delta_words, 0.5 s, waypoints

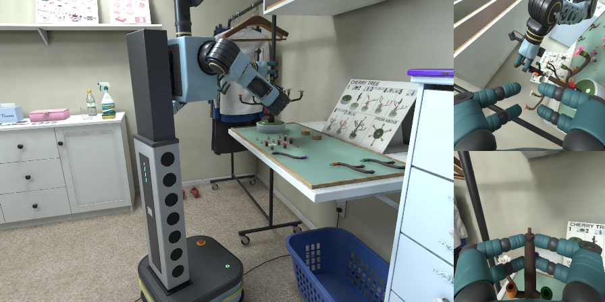R 241 15 1498, 82 1 58, 58 0 -82, 5, tips 19 -10 107, 19 11 107, -19 12 108, -19 -11 108. L 14 72 1580, 87 -18 -47, -6 89 -45, 20, tips 19 18 109, 19 -18 109, -19 -18 109, -19 19 109. Base. Camera 1168, -1 29 96, 100 3 0

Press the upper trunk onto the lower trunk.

R down 10 away 1 tipaway 0 close 5t500510493i500482484m500480480r500519483 L right 0 tipaway 0 open 1i500499500m500501499r500500500 B500500500
